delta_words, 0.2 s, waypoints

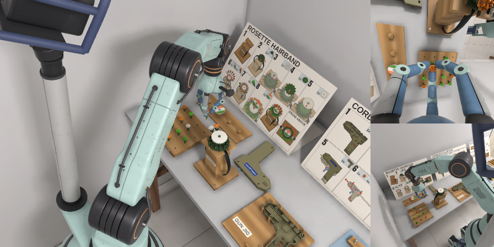R 74 1004 908, -8 96 -26, -98 -12 -17, 14, tips 0 -14 146, 14 8 146, -13 8 146. Base. Camera 1959, 0 76 65, 100 0 0

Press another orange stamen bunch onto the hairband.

R right 16 up 26 near 24 tipnear 8 cw 6 close 14t500501499i497498499m503498499
